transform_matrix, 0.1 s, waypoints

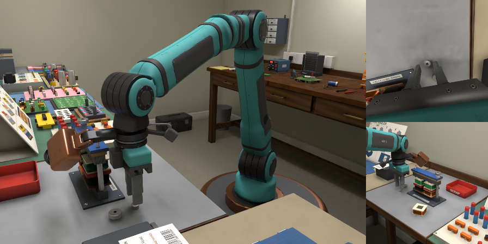R 800 123 35, -1 0 -100, 32 95 -1, 32. Base. Camera 1139 605 390, -68 -67 -31, -70 71 1
matrix: -0.948 0.318 -0.008 0.800 0.318 0.948 -0.003 0.123 0.007 -0.005 -1.000 0.035; gripper: 0.032
base: 0.000 0.000 0.000

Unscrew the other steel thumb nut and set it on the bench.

matrix: -0.793 0.610 -0.002 0.800 0.610 0.793 0.004 0.123 0.004 0.002 -1.000 0.097
